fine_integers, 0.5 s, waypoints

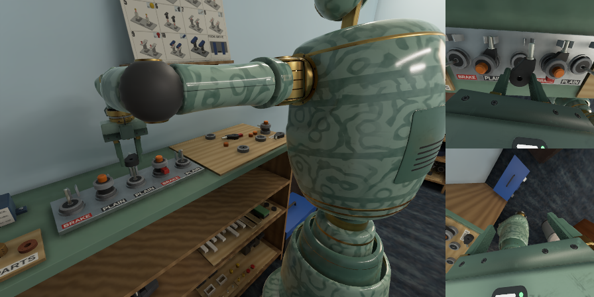R 409 -377 177, 0 0 -100, -38 -93 0, 110. L 321 587 97, -1 1 -100, 7 -100 -1, 38. Base. Camera -303 611 371, 81 -43 -40, -47 -88 -2
40942,-37688,17747,-30827,6016,69,11000,32120,58735,9708,-31337,-1142,189,3821,0,0,0

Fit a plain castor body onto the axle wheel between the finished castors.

40953,-37704,17736,-30826,6015,71,11000,32324,58689,7069,-31368,-916,-13,2827,4,1,3
